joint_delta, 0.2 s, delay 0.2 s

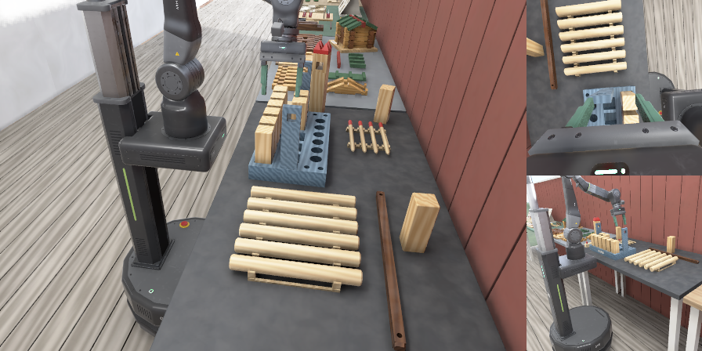R joints 8 11 104 -17 65 -90, 394 -169 1099, 0 -27 -96, -100 1 0, 76. Torso joints 477. Base. Camera 487 -1086 1454, -12 82 -56, 99 15 1

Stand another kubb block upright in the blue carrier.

R553628396458454466500 B500500500
